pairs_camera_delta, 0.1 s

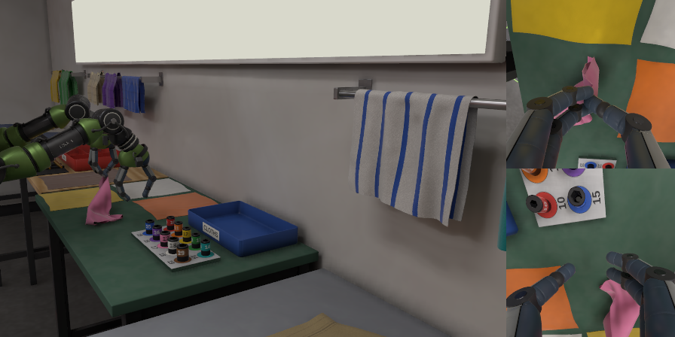R -353 77 1415, -1 97 23, -87 10 -49, 39, tips 0 -29 145, 12 28 147, -12 27 147. L -507 15 1605, 0 98 22, 84 -11 52, 0, tips 0 0 141, 12 -5 143, -12 0 146. Base. Camera 487, 0 -98 -21

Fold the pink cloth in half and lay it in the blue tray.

R: position x=-5 y=+5 z=+5 rotation rx=-0.7 ry=-0.3 rz=-0.5 grip=+1 thumb thumb_x=+0 thumb_y=+0 thumb_z=+0 index index_x=+0 index_y=+0 index_z=+0 middle middle_x=+0 middle_y=+0 middle_z=+0 | L: position x=+0 y=+9 z=+18 rotation rx=+0.2 ry=+0.0 rz=-0.1 thumb thumb_x=+0 thumb_y=-14 thumb_z=-8 index index_x=+0 index_y=+9 index_z=-4 middle middle_x=+0 middle_y=+19 middle_z=-11 | base forward=+0 left=+0 turn_left=+0.0
